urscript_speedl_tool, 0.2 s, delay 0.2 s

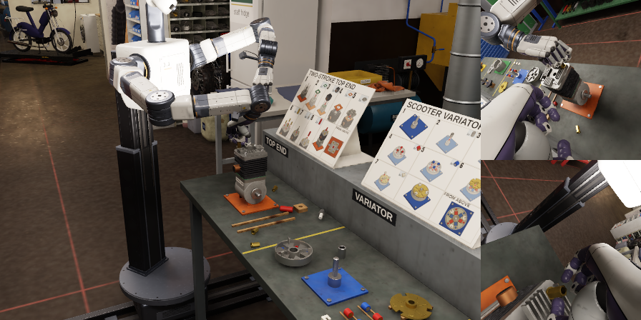R -6 566 1595, 11 98 14, -74 -1 68, 12, tips 17 28 107, 17 66 108, 7 44 74, -9 40 65, -22 39 59. L 71 465 1828, 0 100 0, 23 0 97, 15, tips 17 -26 106, 17 -68 107, 6 -43 74, -10 -40 66, -22 -40 59. Base. Camera 787, 0 36 93, 100 1 0

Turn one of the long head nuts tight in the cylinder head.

speedl(in_tool([0.005, 0.002, 0.003, -0.04, 0.22, -0.95]), a=5) # right
rq_move(247) # right
set_thumb([0.000, 0.000, 0.000]) # right
set_index([0.003, -0.016, 0.001]) # right
set_middle([0.000, 0.000, 0.000]) # right
set_ring([0.000, 0.000, 0.000]) # right
set_little([0.000, 0.000, 0.000]) # right
speedl(in_tool([0.000, 0.000, 0.000, 0.00, 0.00, 0.00]), a=5) # left
rq_move(216) # left
set_thumb([0.000, 0.000, 0.000]) # left
set_index([0.000, 0.000, 0.000]) # left
set_middle([0.000, 0.000, 0.000]) # left
set_ring([0.000, 0.000, 0.000]) # left
set_little([0.000, 0.000, 0.000]) # left
set_base([0.000, 0.000, 0.00])
